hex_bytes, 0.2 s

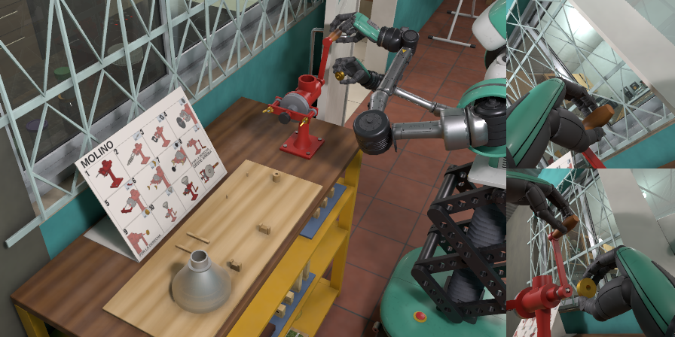R 290 847 1582, -71 0 -71, -40 -82 40, 24, tips 15 26 124, 23 66 125, 6 64 125, -10 43 56, -22 42 51. L 258 685 1548, -80 52 30, 45 85 -29, 22, tips 16 -27 124, 24 -64 125, 7 -63 125, -10 -43 56, -22 -42 51. Base. Camera 1024, 0 62 79, 100 0 0

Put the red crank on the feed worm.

800800800800800800E7F8008008008008008008008008008008008008008008007FA805801800800800EC5800800800800800800800800800800800800800800800800800800
